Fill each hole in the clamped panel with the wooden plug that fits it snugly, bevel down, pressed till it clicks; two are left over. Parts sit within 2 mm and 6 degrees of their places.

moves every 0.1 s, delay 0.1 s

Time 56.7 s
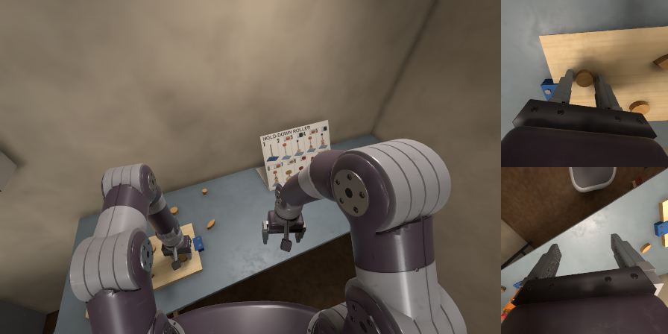C544 R524656330500600501400500497094e536544290 L432711338500600499401500486042e435585326

hold
hold
L501492499
L501483500500501500497
L504470505500504500500
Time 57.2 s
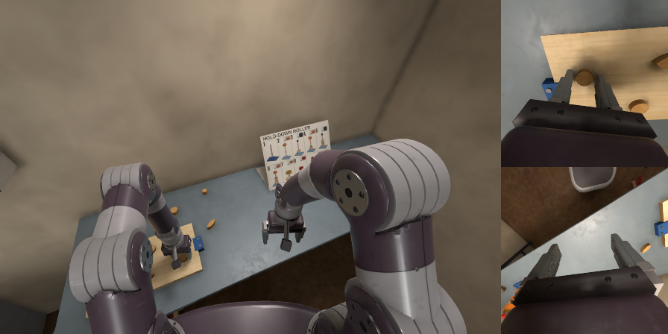C544 R524656330500600501400500497094e537544290 L432708338500600499401500487039e435582324

L509463512500509500500
L517468527500516500500
L524478541499522500500
L528489549499525500500
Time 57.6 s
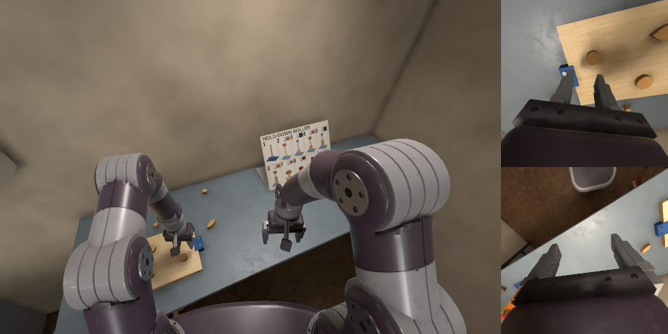C544 R524656330500600501400500497094e536544290 L438696349500600499400500508039e442574323

L529497551500526499500
L529502550501526499500
L527506546501524499500
L522514536501520500500
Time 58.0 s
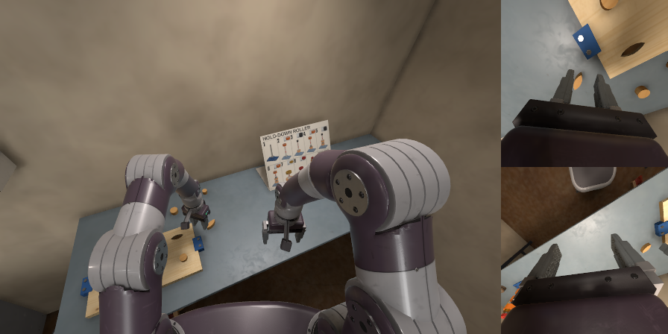C544 R524656330500600501400500497094e536544290 L449696367500600499408501540039e448579327

L516520526501514500500
L508519514501508500500
L503514505
L500507500
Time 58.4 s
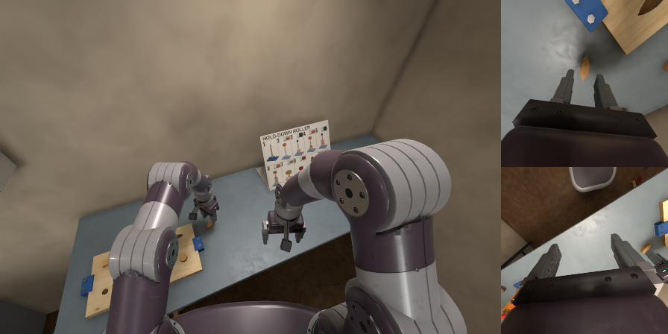C544 R524656330500600501400500497094e536544289 L454703376500600498417501555039e453590333

hold
hold
hold
L500505499
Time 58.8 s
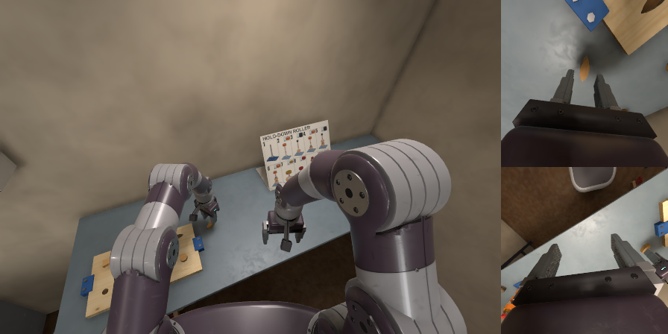C544 R524656330500600501400500497094e536544290 L454704377500600499417500555039e453592334

L500510499
L500516499501501499500
L500519499
L500516499
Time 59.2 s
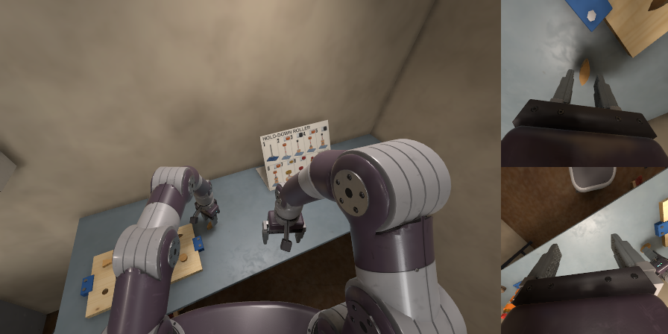C544 R524656330500600501400500497094e536544290 L454710377501600499417501556039e453595335

L500510499
hold
hold
hold
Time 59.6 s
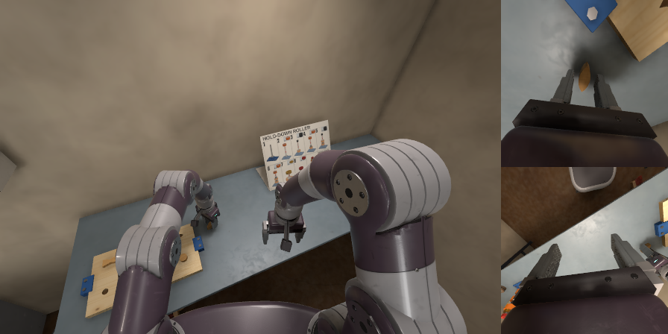C544 R524656330500600501400500497094e536544290 L454714377501600500417501556039e453599336

L500499499500500500461
hold
hold
hold
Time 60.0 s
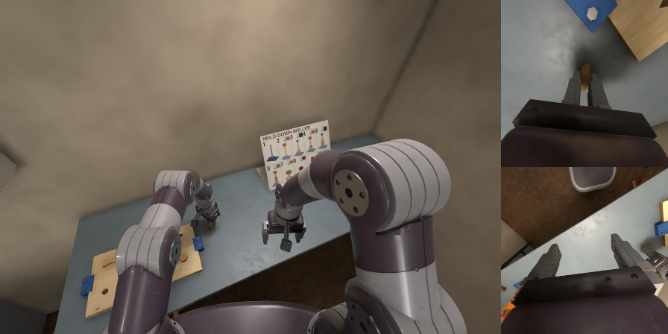C544 R524656330500600501400500497094e536544290 L454714377501600500417501556018e453599336

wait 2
L501493499
L500485499
L497472498500503500500
L492462495500507500500
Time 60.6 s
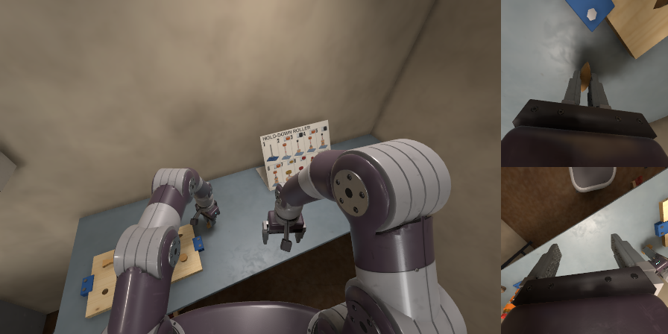C544 R524656330500600501400500497094e536544289 L454710377501600500417501556018e453597335

L479463488500513500500
L465471482499519500500
L455482478499522500500
L451492476499522501500
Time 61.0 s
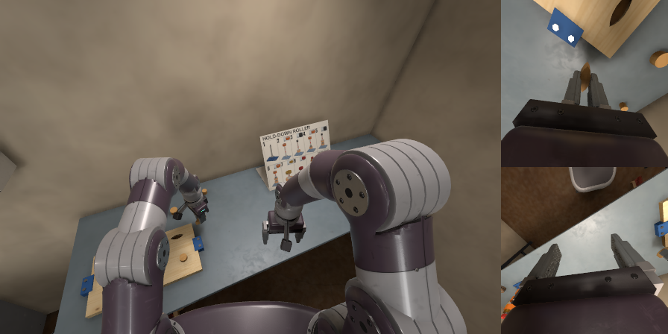C544 R524656330500600501400500497094e536544290 L444696372502600501431501573018e447584330

L451501476500521501500
L454506477500520501500
L464512482500516501500
L475517487500511501500
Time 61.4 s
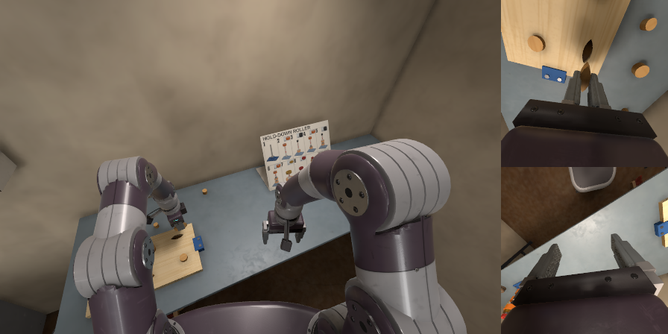C544 R524656330500600501400500497094e537544290 L424697363502600500456500590018e435580326

L487516493500506501500
L496512497
hold
L501501498500500500500
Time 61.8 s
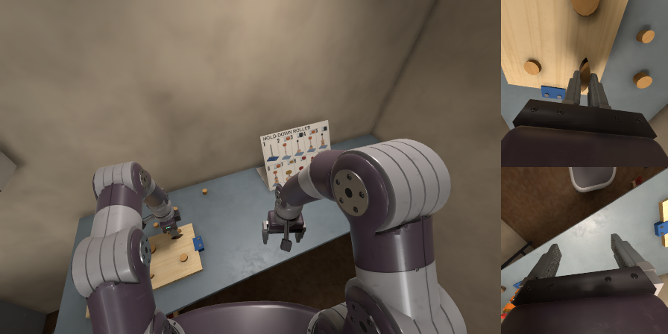C544 R524656330500600501400500497094e537544290 L420703361501600500462500593018e430585327

hold
hold
hold
hold
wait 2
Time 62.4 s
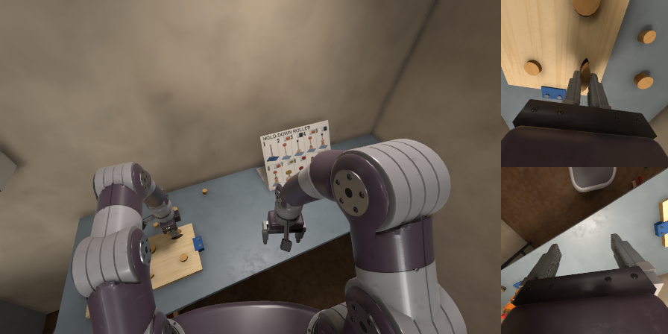C544 R524656330500600501400500497094e537544290 L420703361501600500463501593018e430585327

hold
L501503499
L502507499500499500500
L502509499
L501509500
L501507499
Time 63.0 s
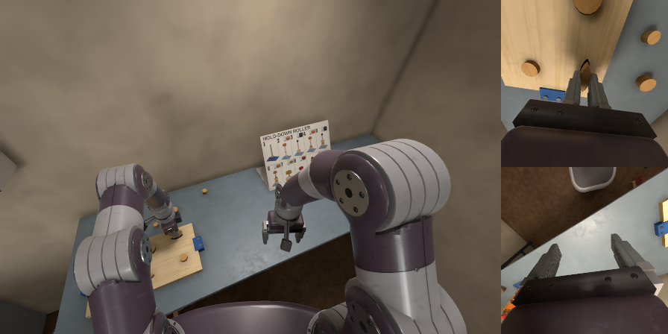C544 R524656330500600501400500497094e537544290 L420707361501600500462501592018e429588328

L500503499
L500502499
hold
L501501499
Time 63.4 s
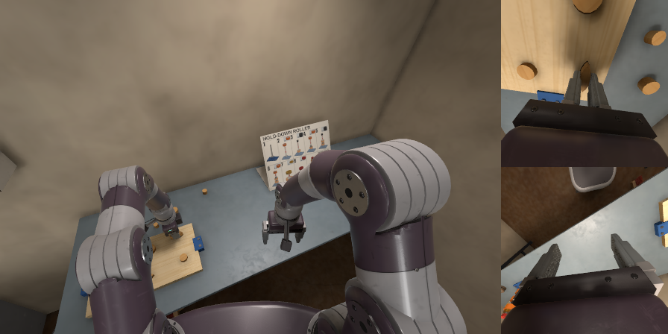C544 R524656330500600501400500497094e537544290 L420709361501600500462501592018e429590329

L501501499
L501502499
L501503499
hold
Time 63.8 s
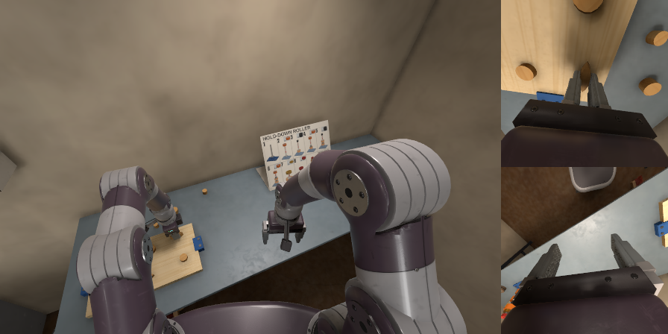C544 R524656330500600501400500497094e537544290 L420709361501600500462501592018e429590329

hold
hold
hold
L500499500
L500501500
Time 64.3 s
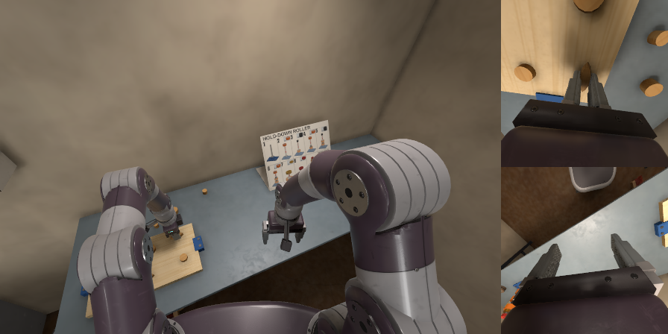C544 R524656330500600501400500497094e537544290 L420710361501600500462501592018e429591329

L500503500
L501507500
L501510499
L501512499
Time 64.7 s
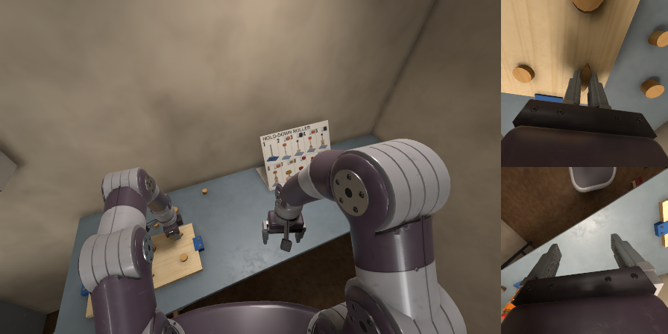C544 R524656330500600501400500497094e536544290 L420711361501600500462501592018e429592330

L501512499500500500500
hold
hold
L501507499
L501502499
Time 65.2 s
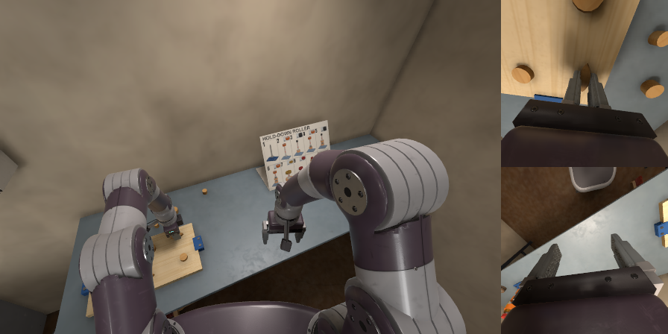C544 R524656331500600501400500497094e536544291 L419711362501600500462500592018e429593331

L501500499
L501498499
L501497499
hold
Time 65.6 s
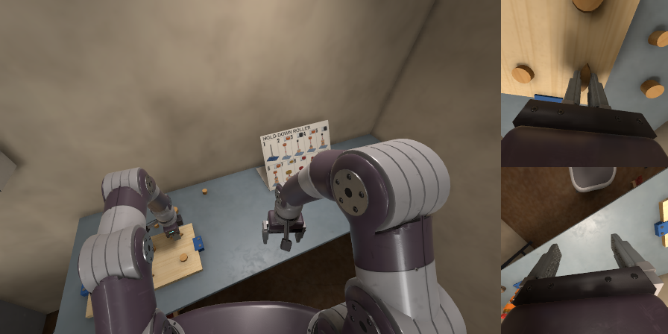C544 R524656330500600501400500497094e537544290 L420711361501600500462501592018e430592329

hold
L501497499500500500514
hold
L501498499
hold
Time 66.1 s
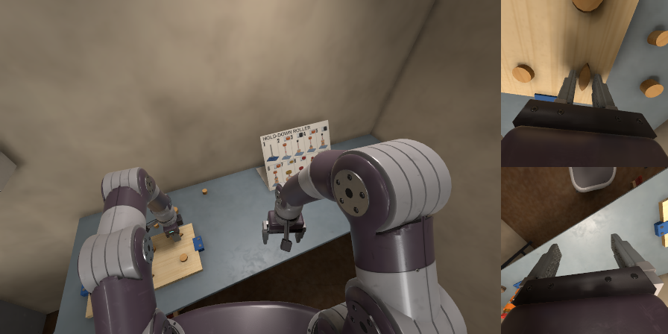C544 R524656330500600501400500497094e537544290 L420711361501600500462501592032e429591329

hold
hold
L501492499
L500483499500499500508
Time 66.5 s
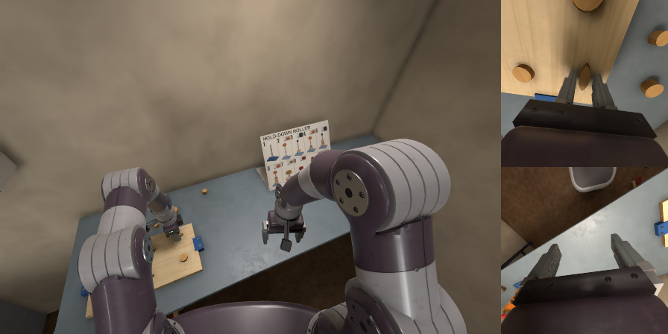C544 R524656330500600501400500497094e537544290 L420711361501600500462501592032e429592329

L494471502500493500500
L486464506500486500500
L471469514500478500500
L458481521499472500500
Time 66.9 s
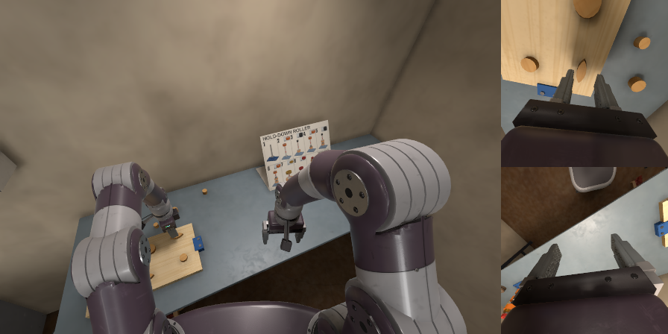C544 R524656330500600501400500497094e536544290 L417700362501600500453500588040e429584326

L452494525499469500500
L453504525500470500500
L463513519500475501500
L475519512500481501500
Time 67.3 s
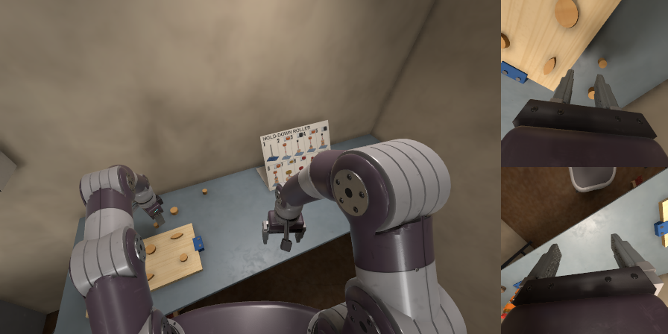C544 R524656330500600501400500497094e537544290 L399697373502600499421502561040e419591327

L487518506501489501500
L496513502
L500506500
hold
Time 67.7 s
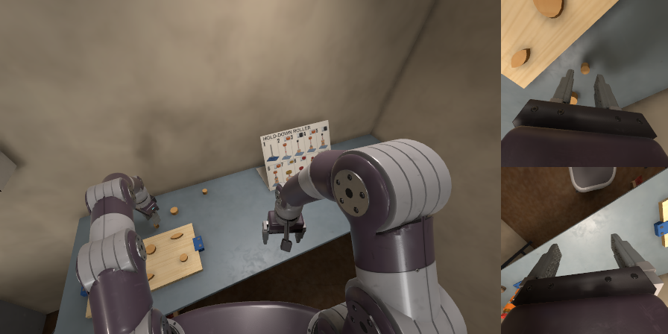C544 R524656330500600501400500497094e537544290 L392704377501600499411501546040e416602329

hold
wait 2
L502499499
hold
hold
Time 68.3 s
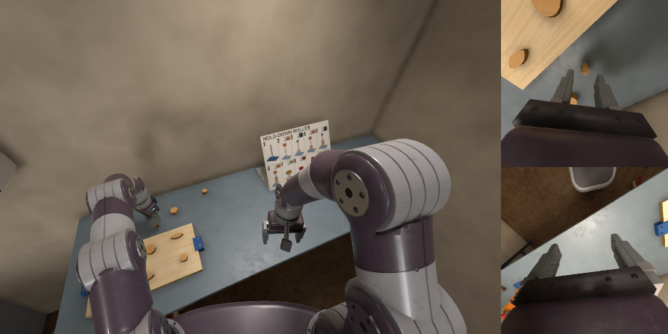C544 R524656330500600501400500497094e537544290 L392705377501600500411501546040e416602329

hold
L501504499
L501509499500499500500
L501516499
L500519499
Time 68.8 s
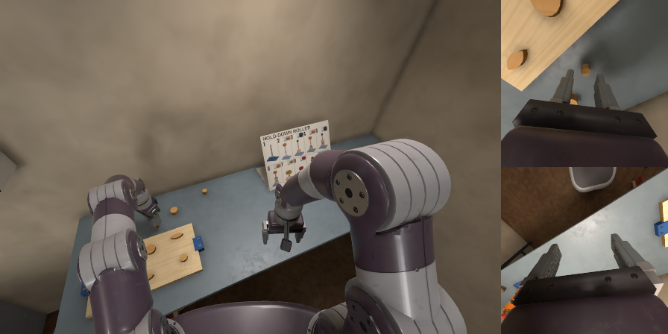C544 R524656330500600501400500497094e537544290 L392707377501600500411501545040e416604330

L501516499
L501509499
L501503499
hold
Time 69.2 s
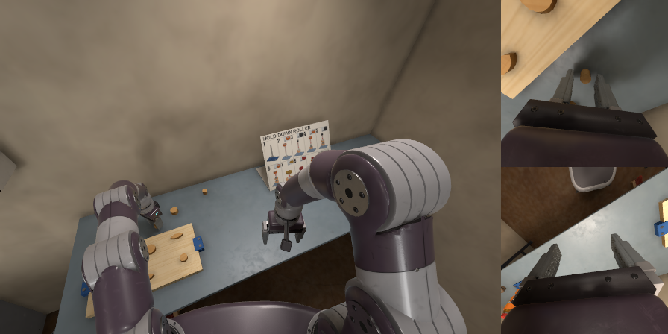C544 R524656330500600501400500497094e537544289 L392714376501600499411501545040e415610330

hold
L501499499500500500460
hold
hold
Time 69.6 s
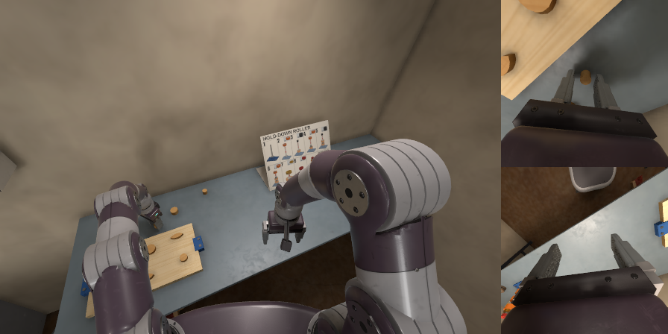C544 R524656330500600501400500497094e537544290 L392714376501600499411501545018e415610330

hold
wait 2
L501492499
L500484499
L500472496
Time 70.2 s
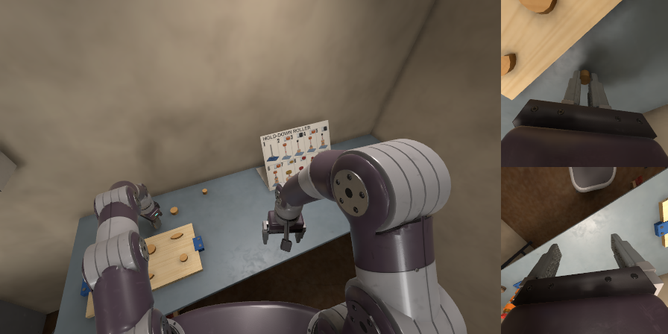C544 R524656330500600501400500497094e537544289 L392712376501600500411501545018e415607330

L499463491500499500500
L494463477500498500500
L489469464499497500500
L485481453499496500500
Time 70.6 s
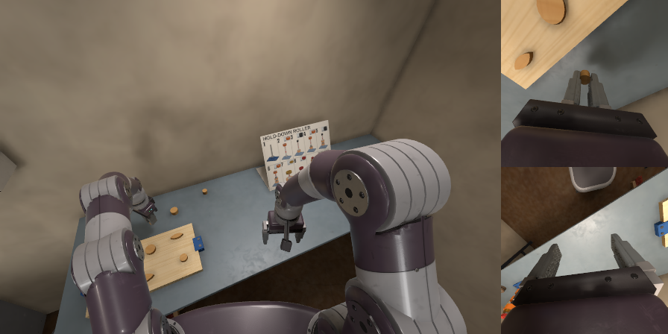C544 R524656330500600500400500497094e537544289 L390700372500600501410500544018e415595326

L484491449499496500500
L483497447499496500500
L483498447499497500500
L483499447499497500500
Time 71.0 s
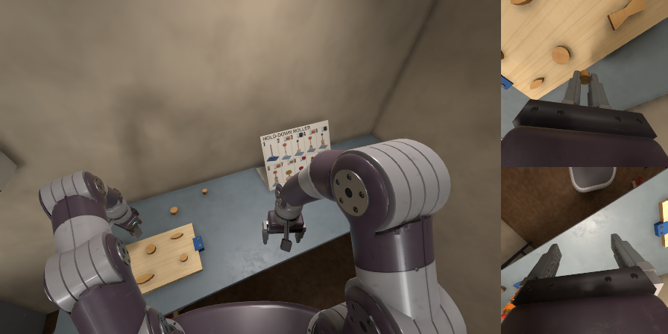C544 R524656330500600500400500497094e537544290 L382695350500600501408500538018e408581314

L483499447499496500500
L483500447499496500500
L484501447499496500500
L484503449499496500500
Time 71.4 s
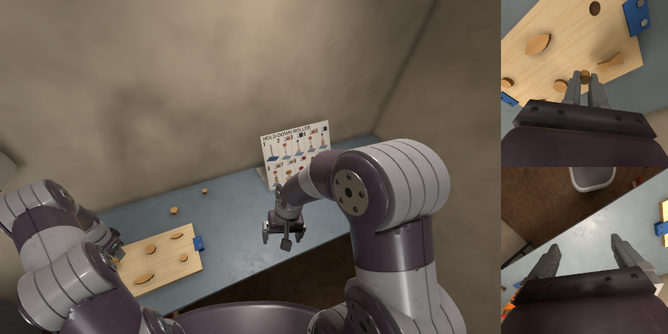C544 R524656330500600500400500497094e537544290 L376695331501600500406501534018e402578306

L485506452499497501500
Re500500499 L488512462499498501500e482505484
L493517474
L497516486
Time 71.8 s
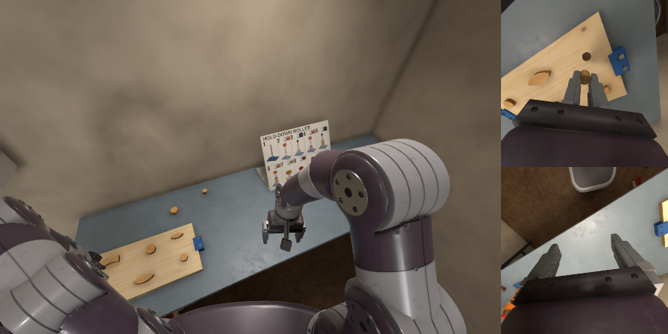C544 R524656330500600501400500497094e537545290 L369699312501600500404501529018e394579296

L499511495
L501505499
hold
hold
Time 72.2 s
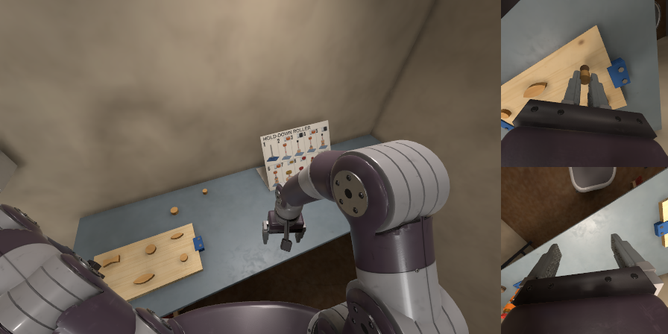C544 R525656330500600501400500497094e537545290 L368703310500600500404500529018e393582295

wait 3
L501499499
hold
hold
L501504499500499500500
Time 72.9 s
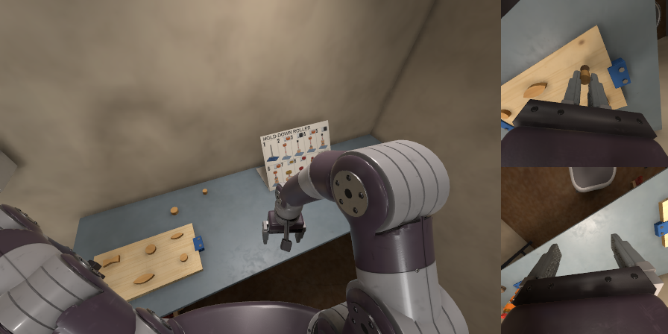C544 R524656330500600501400500497094e537545290 L368704310500600500404500529018e392582295

L500508499
L500509499
L500508499
L501506499500497500500
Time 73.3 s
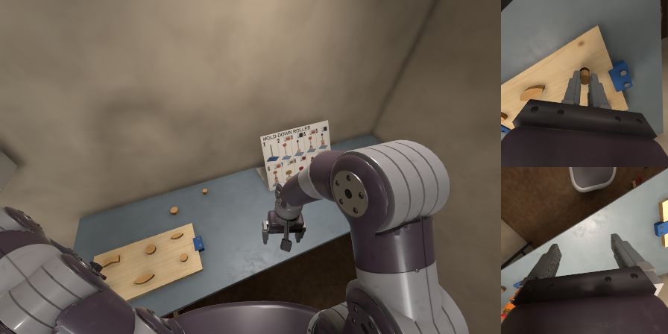C544 R524656330500600501400500497094e537545290 L368707309501600499404501529018e391584296

L502504499500494500500
L501502499500493500500
L501501499500493500500
L501501500501493500500
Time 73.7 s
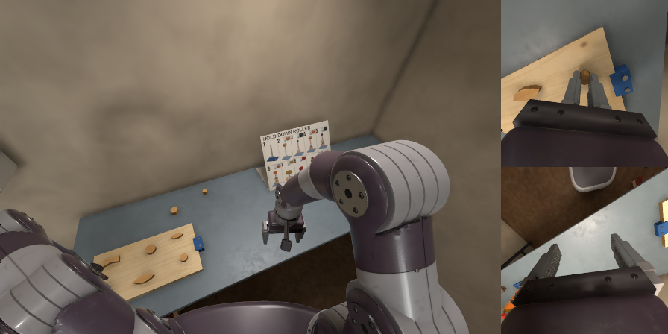C544 R524656330500600501400500497094e537545290 L368709309501600499402501521018e391586296

L501501500501492500500
L501502499500490500500
L501503499500489500500
L501501499500492500500
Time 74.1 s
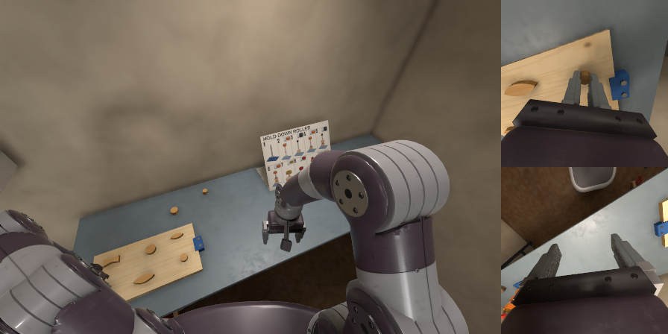C544 R524656330500600501400500497094e537545290 L368710310501600500400501506018e390588296

hold
hold
L501502499
L501505499
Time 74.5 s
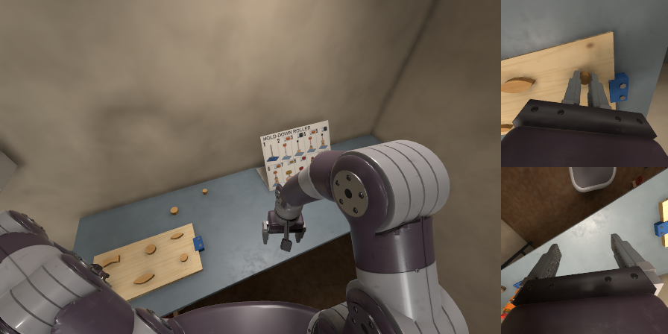C544 R525656330500600501400500497094e537545290 L368711309501600500400501503018e390588296

L501509499
L501512499
L501512499
hold
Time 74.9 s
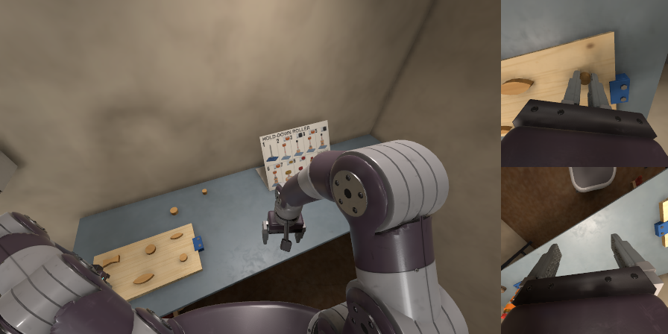C544 R524657330500600501400500497094e536545291 L367712310500600500400500503019e388590297

hold
hold
L501505499
L501502499
L501499499
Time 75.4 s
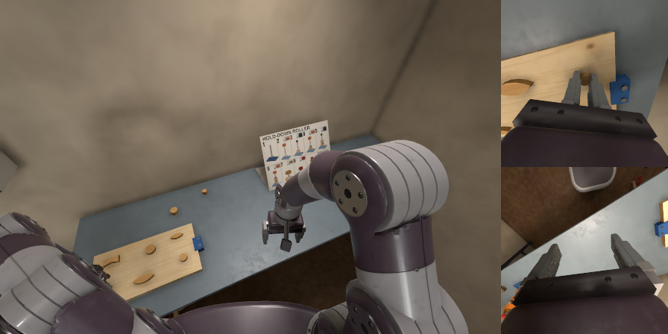C544 R524656330500600501400500497094e536545291 L367712310500600500400500503018e389590297

L501498499
L501497499
hold
hold
L501497499500500500514
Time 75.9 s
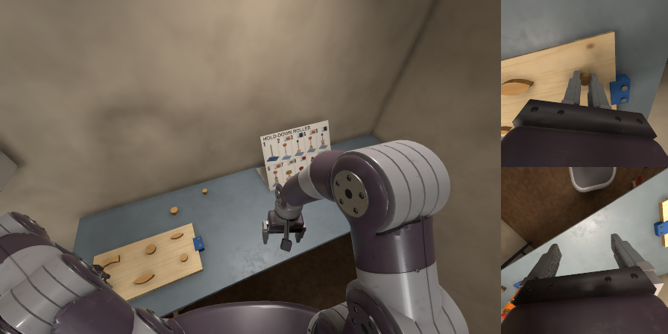C544 R525656330500600501400500497094e537545290 L368712309501600500400501503018e390589296

hold
hold
hold
hold
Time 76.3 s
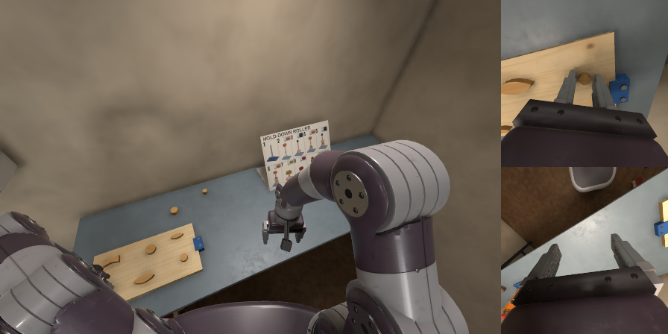C544 R524656330500600501400500497094e537545290 L368712310501600500400501503032e390589297

hold
L501492499
L501482499
L501467499
L502455499500500500540
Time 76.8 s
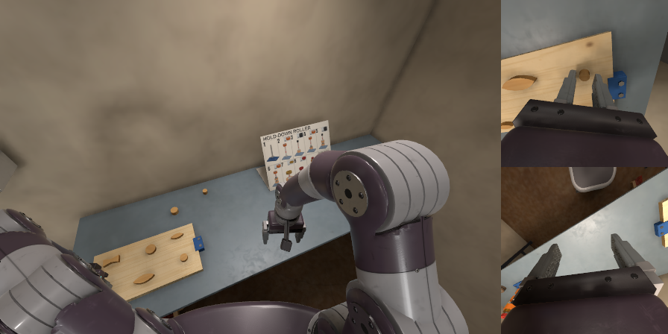C544 R525656330500600501400500497094e537545290 L368705309501600500400501503032e392583295

L502446499500500500540
L502444499499500500540
L501450499499500499528
L501460499
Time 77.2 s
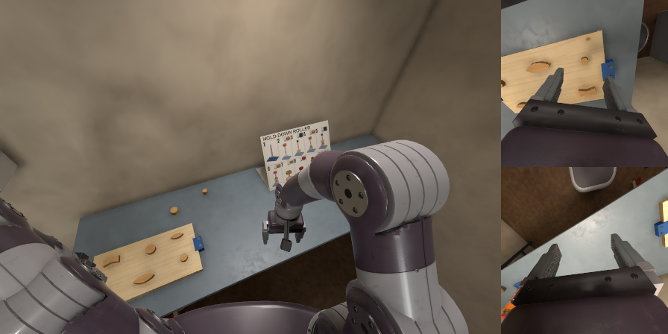C544 R524656330500600501400500497094e537545290 L368683310500600500400500503094e400566291

L500472499
L501482499
L501491499
L501497499500500500500
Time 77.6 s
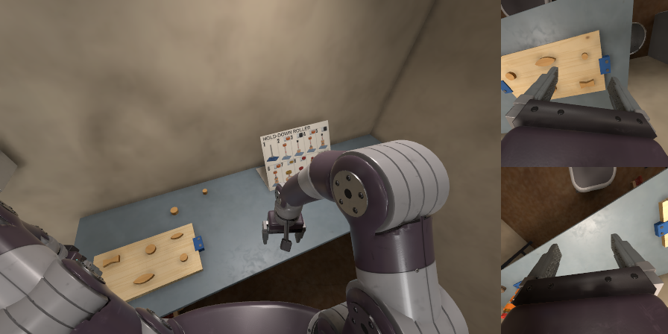C544 R524656330500600501400500497094e537545290 L368675310501600500400501503094e404562288

L501499499
hold
hold
hold
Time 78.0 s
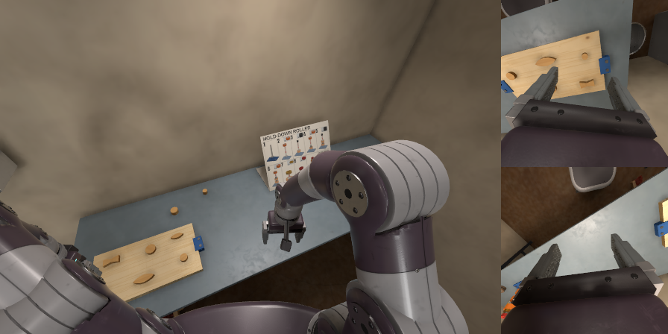C544 R524656330500600501400500497094e537545290 L368675309501600500400501503094e404561288

hold
hold
hold
hold
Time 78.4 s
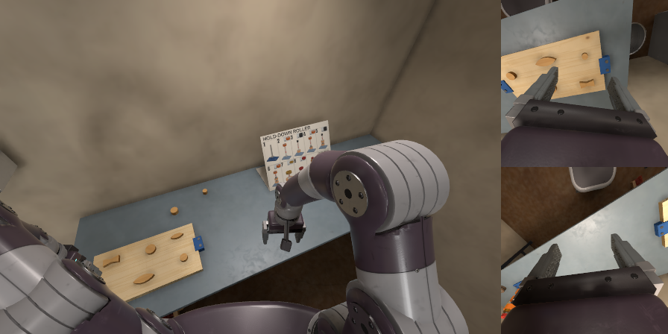C544 R524656330500600501400500497094e537545290 L368675309501600500400501503094e404561288

done
